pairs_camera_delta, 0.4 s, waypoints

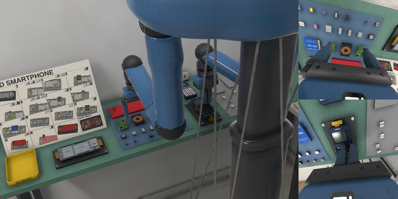R 246 0 1626, 11 85 51, 94 -27 23, 13. L -44 51 1553, 9 82 57, -94 26 -23, 94. Base. Camera 1006, -9 -82 -57

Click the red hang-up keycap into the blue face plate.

R: position x=+0 y=+3 z=+2 rotation rx=+0.0 ry=+0.2 rz=+0.1 grip=-5 | L: position x=+0 y=+0 z=+0 | base forward=+0 left=+0 turn_left=+0.0
